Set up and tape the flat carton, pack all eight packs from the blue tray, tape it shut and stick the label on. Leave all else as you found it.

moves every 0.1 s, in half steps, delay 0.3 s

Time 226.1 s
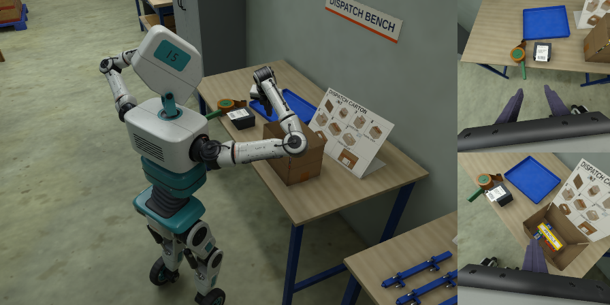C540 R532722584515591539593500464000e550699499 L432722655533591527563500423057e340690639

B461497570
B464498566
B467498561
L502500502 B469498555
B472499550
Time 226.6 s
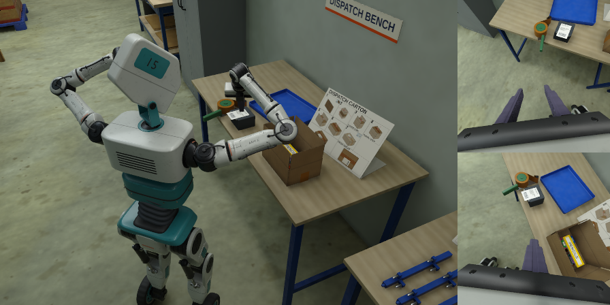C540 R501722593503591542600500493000e543699517 L384722633524591535583500444057e301690591

L502500500 B476499544
R500500500 B480499537
B484500530
L502500502 B488500523
R502500500 B491500515
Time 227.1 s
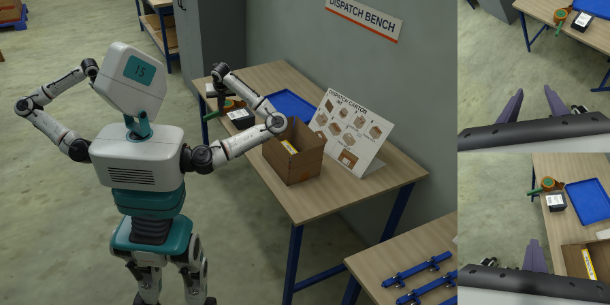C540 R478722594494591542599500514000e535699529 L356722609516591539593500463057e284690551

L503502504 B495500508
B499500500
B500500492
L500500500 B500500483
B500500474
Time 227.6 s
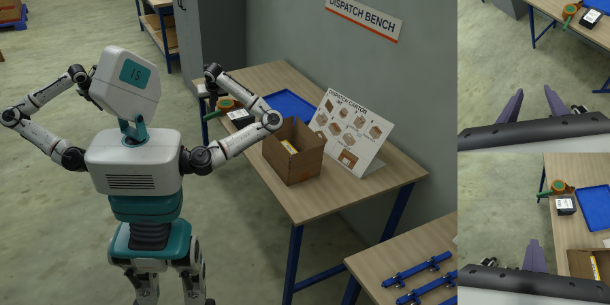C540 R470722593491591541598500521000e531699533 L347722599513591540595500470057e279690535

R502500498 L502498500 B500500466
L502500502500502500500 B499500458
R502500500 B499500451
L502500500 B499500444
R502500500 B499500438
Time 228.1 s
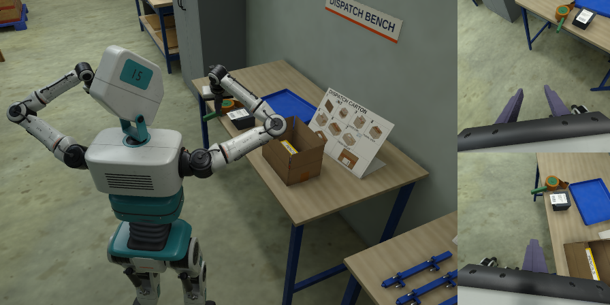C540 R478722588494591542599500514000e535699523 L356722603516591539593500463057e283690545

B499500432
B499500428
R500500498 B499500425
B499500422
B499500420
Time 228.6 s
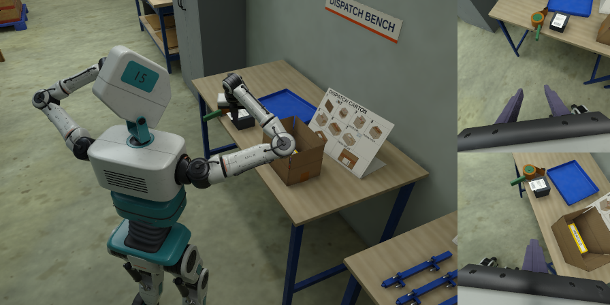C540 R499722569504591542600500491000e539699492 L383722611524591534582500442057e299690570

B500500420
B500500421
B499500422
B499500424
L500498498 B499500427
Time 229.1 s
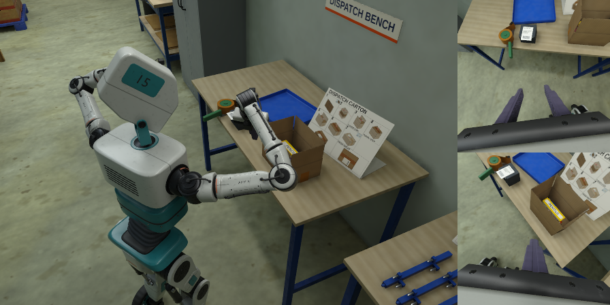C540 R518722536516591539592500462000e534699450 L421722611533591526561500420057e329690597

B499500432
B499500437
B499500443
B499500450
R500500502 B500500457
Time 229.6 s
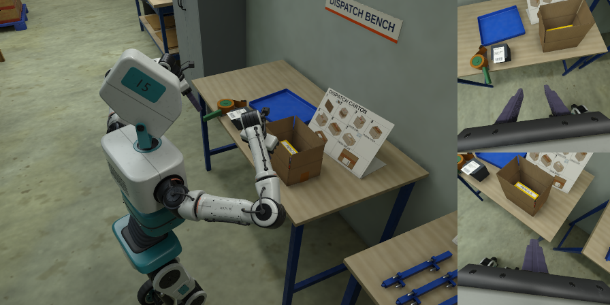C540 R527722501526591533578500437000e518699414 L455722600539591515535500406057e363689614

L498500502 B500501464
B500501473
B500500482
L498500500 B500499490
R500500502 B503500497
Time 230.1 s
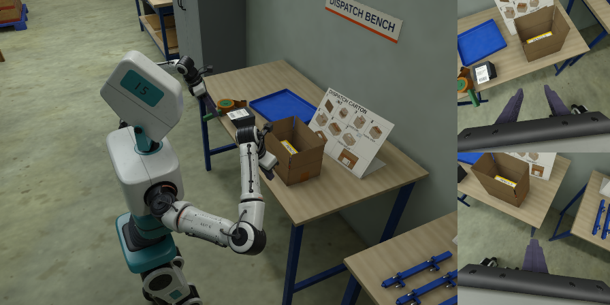C540 R528722478532591528565500424000e503699395 L475722589541591508518500402057e387690619

B513500500
B528500501
B541500500
B551500500
L502502502 B557500500
